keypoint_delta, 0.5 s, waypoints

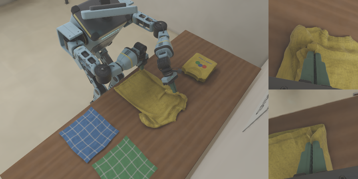R 99 1068 1026, 13 99 10, 67 -16 73, 2. L 311 1034 791, 42 77 -48, -67 -9 -74, 2. Base. Camera 1903, 3 79 61, 100 -4 0

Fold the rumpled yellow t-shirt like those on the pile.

R481513481512497513506497506 L471523470493499493499501499
